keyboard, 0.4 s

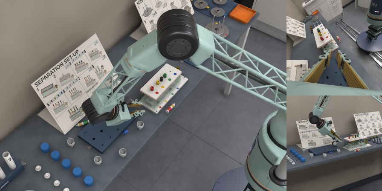R -7 1369 1012, 48 69 54, 33 42 -84, 24. Camera 1492, 1 78 62, 100 -1 0

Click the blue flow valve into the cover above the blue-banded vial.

> a25 f20 s29 k8 e20 j18
